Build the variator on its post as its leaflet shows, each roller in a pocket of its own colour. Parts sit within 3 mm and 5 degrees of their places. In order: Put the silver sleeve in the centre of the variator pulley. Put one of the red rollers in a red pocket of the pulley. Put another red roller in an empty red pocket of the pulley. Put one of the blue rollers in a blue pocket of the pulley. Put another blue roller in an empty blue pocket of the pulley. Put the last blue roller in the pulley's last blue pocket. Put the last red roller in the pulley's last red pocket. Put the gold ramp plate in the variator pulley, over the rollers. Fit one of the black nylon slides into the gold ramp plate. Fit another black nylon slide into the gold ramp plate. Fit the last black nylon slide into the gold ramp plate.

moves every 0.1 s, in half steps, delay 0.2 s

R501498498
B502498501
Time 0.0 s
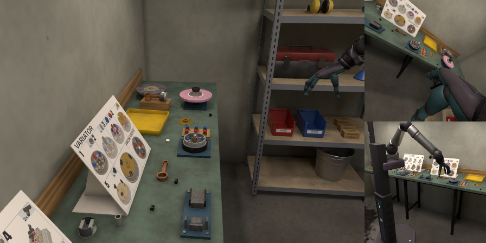C526 R645608530500600500407500536096t515488623i521606624m504606625r487607622l472604602e686499458

B507492505
R498500499 B514483510
B521474515
B528467519
B533462523
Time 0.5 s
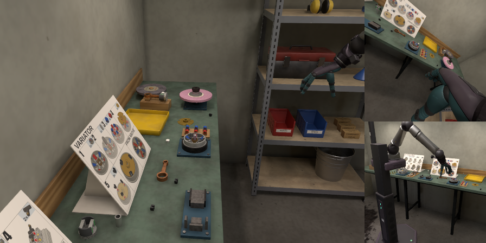C526 R639608536500600500406500534096t515488623i521606624m504606625r487607622l472604602e682500466

B537457526
B540453528
B543451530
B544450530
B543451530
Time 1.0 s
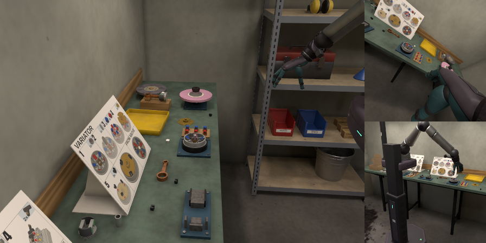C526 R613608563500600500403500524096t515488623i521606624m504606625r487607622l472604602e663500497

B541452529
B539455527
B535460524
B530466521
B524472517
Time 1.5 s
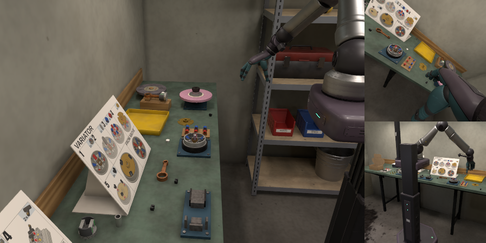C526 R583608588500600499401500514096t515488623i521606624m504606625r487607622l472604602e639499526

B517479513
B510488508
B504495503
hold
hold
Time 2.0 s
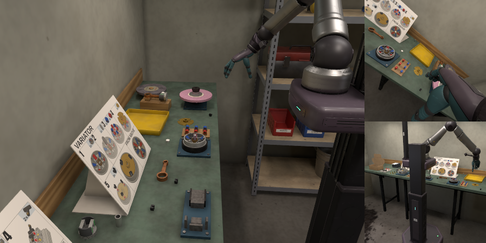C526 R570608596500600500400500509096t515488623i521606624m504606625r487607622l472604602e629499537

hold
hold
hold
hold
hold
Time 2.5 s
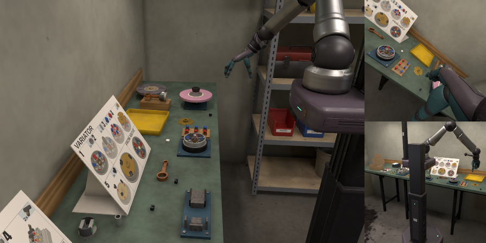C526 R571608596500600500400500510096t515488623i521606624m504606625r487607622l472604602e629500537

R501500498
R501508498e500510500
R501524498e500526500
R501542498e500544500
R501558498e501556503
R499566497e500562506
R499562497e501560504
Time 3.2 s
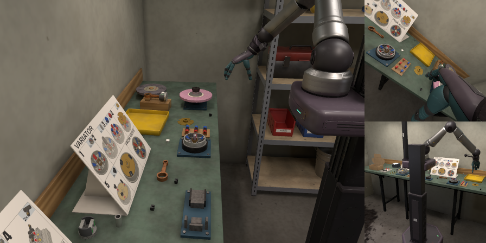C526 R571613596500600500400500510096t515488623i521606624m504606625r487607622l472604602e629505538

R499558497e501558503
R501552498e500554500
R501550496e500552500
R501548496e500550500
R501544498e499548497
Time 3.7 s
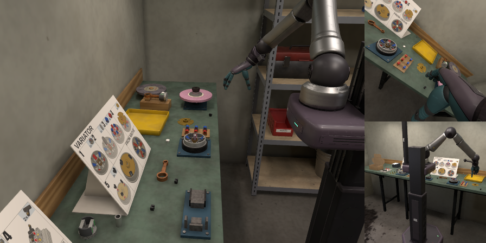C526 R570626596500600500400500510096t515488623i521606624m504606625r487607622l472604602e629517538

R501532498e498540493
hold
hold
hold
hold
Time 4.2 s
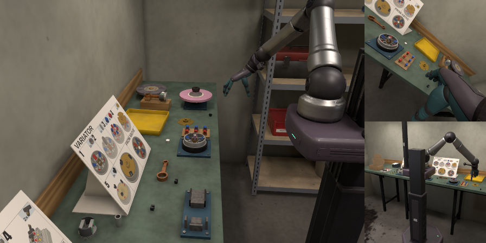C526 R571633596500600500400500510096t515488623i521606624m504606625r487607622l472604602e629524537

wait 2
Ri501500500m501500500r500484501l500495502
Ri502500500r500456492l502471507
Rm502500500r502438465l506442491
Ri502500500r503451448l507441464
Rr503477457l505466455
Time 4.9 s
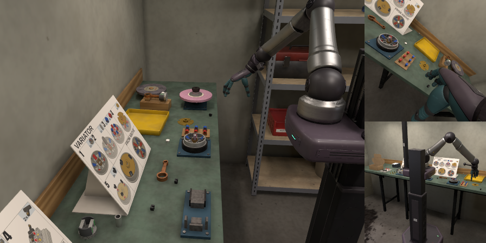C526 R571633596500600500400500510096t515488623i523605624m505606625r488562613l474573608e629524537

Rr501496479l501493467
Rl500501486
R499500497t500503501i500496501m500496500r500501495l500500494
R490500481500498500500t500512501i500485501m500488500r500501496
R475502462500494500500m500488500
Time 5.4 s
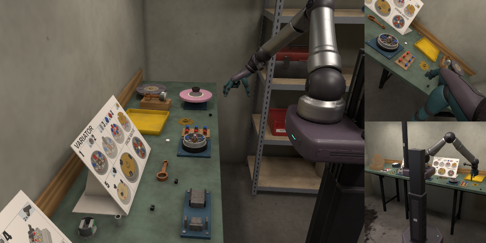C526 R571633596500600500400500510096t515488623i524604625m506606625r490540569l479539561e629524537

R455504434500488500500t500513500i500489500m500488500
R438506410500482500500t500511500i500489500m500488500
R427508394500480500500t500513500i500488500m500488500
R423510386500478500500t500514500i500489500m500488500
R421510381500478500500t500512500i500488500m500488500
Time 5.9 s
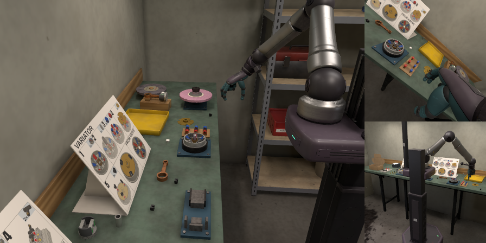C526 R561634583500600500400500501062t515508624i524583626m506586625r490540566l478539559e627522535

R421510381500478500500t500510500i500495500m500488500
R421508381500478500500t500508500i500494500m500495500
R421508381500480500500t500502500i500496500m500495500
R421510381500480500500t500503500
R421510381499478502500t500505499i500496499m500495499
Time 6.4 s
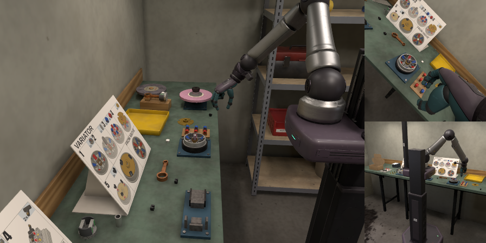C526 R545636559501600500401501485035t515522624i524571626m506572625r490540566l478539559e620519534

R421510381499478502500t500501500i500500499m500499500
R421508381500478500500t500501500i500501500
R420508383500478500500t500499500
R420508383500478500500
R423510382499478502500
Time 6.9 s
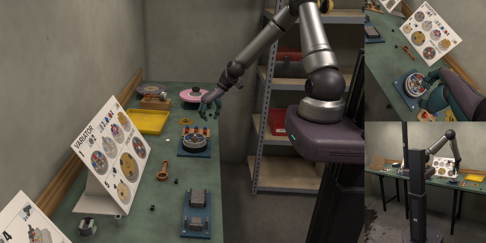C526 R528639534501600500405501470031t515524624i524570625m506569625r490540566l478539559e608519534

R423510382499478502500
R423510382500480500500
R422508384500480500500
R423508382500480500500
R423508382501478503500
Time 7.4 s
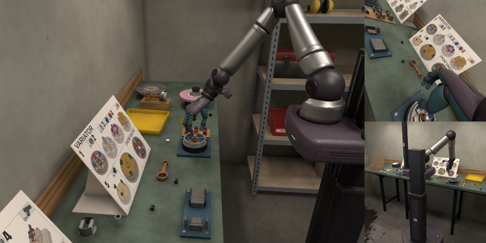C526 R511641510501600500410501456031t515524624i524570625m506569625r490540566l478539559e589521531

R423508382501478503500e401512450
R423508382499478502500
R422508384500478500500
R422510384500478500500
R423508382500478500500
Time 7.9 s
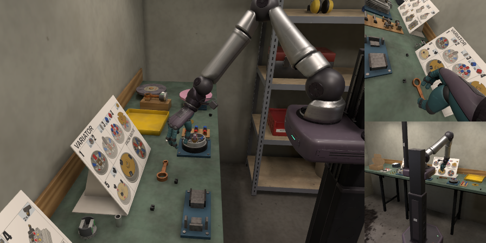C526 R494643486500600500418500442031t515524624i524570625m506569625r490540566l478539559e569523521

R422508384499480502500
R422508384499480502500
R422508384499478502500
R422508384499478502500
R423508382500478500500
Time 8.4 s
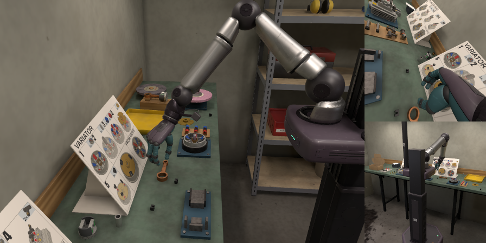C526 R478645462500600500428500430031t515524624i524570625m506569625r490540566l478539559e551529505

R424510384500480500500
R424508384502480501500
R424510384499480502500
R423514386499478502500e447574403
R430528393499478502500
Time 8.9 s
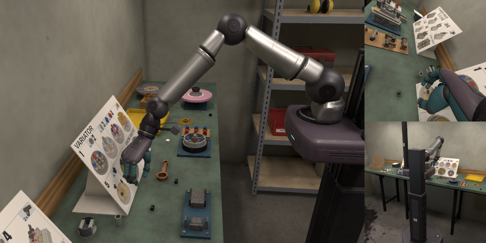C526 R461647438501600500440501420031t515524624i524570625m506569625r490540566l478539559e538539486

R436544404499480502500
R456556432499484502500
R477558464
R493542489
R500522500
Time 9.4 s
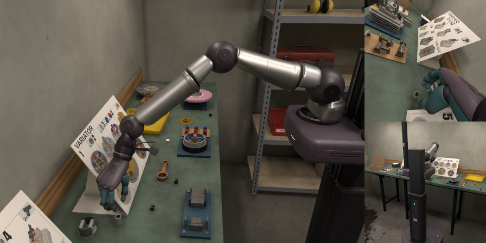C526 R449657419501600500451500413031t515524624i524570625m506569625r490540566l478539559e530557471

hold
hold
hold
hold
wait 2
R505496504
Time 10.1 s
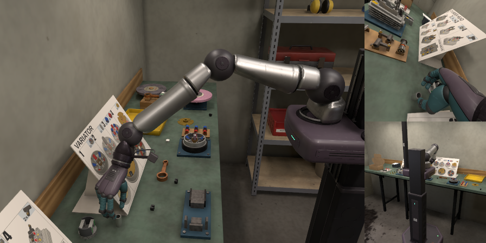C526 R448660419500600500451500413031t515524624i524570625m506569625r490540566l478539559e529560470

hold
hold
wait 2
R502512505
R501526509
R501536509
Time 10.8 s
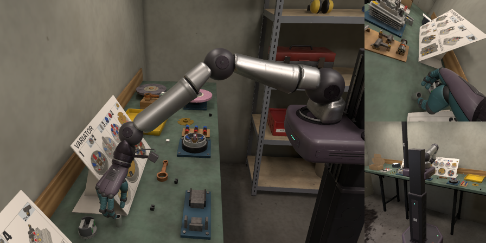C526 R449660419500600500451500413031t515524624i524570625m506569625r490540566l478539559e529560471

R502534507
R502528505
R503522503
R501514503
hold
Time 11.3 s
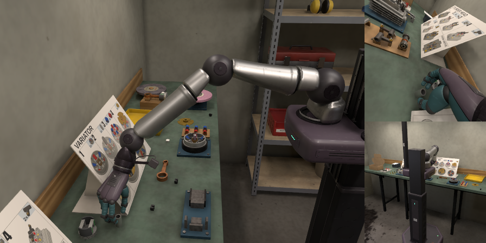C526 R449667421500600500451500413031t515524624i524570625m506569625r490540566l478539559e528565471

hold
hold
hold
Rt500511500i500489500m500489500
Rt500504500i500497500m500498500
Ri500496500m500496500
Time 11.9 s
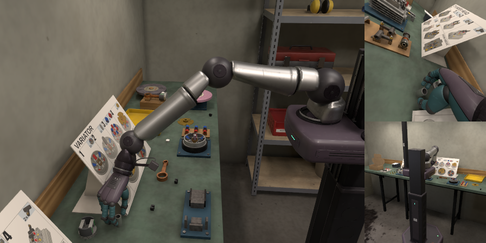C526 R448668421500600500451500413027t515526624i524568626m506568626r490540566l478539559e528566471

Rt500503500i500495499m500496499
Rt500503500i500494500m500495500
Rm500495500
Rt500501500i499500500m501500500
Rt501507498i499497498m500497498r500500499l501500499
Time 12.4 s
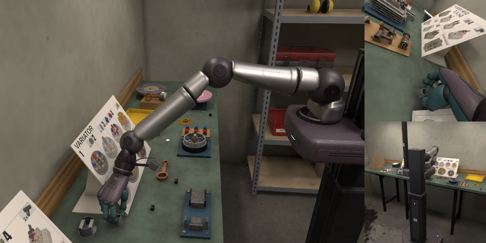C526 R448668421500600500451500413015t515531624i524561626m506561626r490540566l478539559e528566471

Rt501514496i499494498m500495497r500500497l501500497
Rt502517494i499492497m499493496
Rt501515495r500500497
Rt501515495i498491497m500492497r500500497l501500498
R504488501l501501498
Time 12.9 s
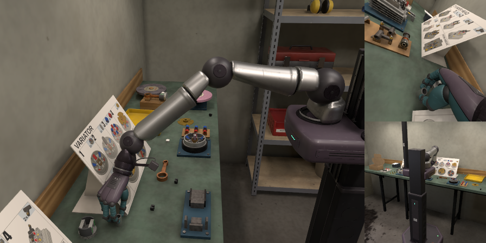C526 R448668421500600500451500413012t515534624i524560625m506560624r490540563l479539557e528566471

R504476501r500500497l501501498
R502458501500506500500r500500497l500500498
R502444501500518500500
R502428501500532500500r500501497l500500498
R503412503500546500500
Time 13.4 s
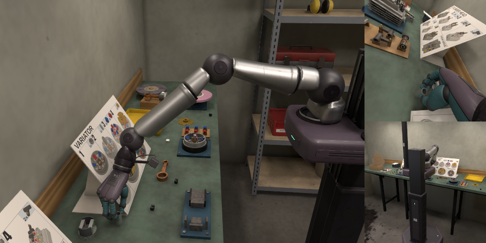C526 R448663420500600500448500415012t515533624i524560625m507560625r491540559l479539553e529561471

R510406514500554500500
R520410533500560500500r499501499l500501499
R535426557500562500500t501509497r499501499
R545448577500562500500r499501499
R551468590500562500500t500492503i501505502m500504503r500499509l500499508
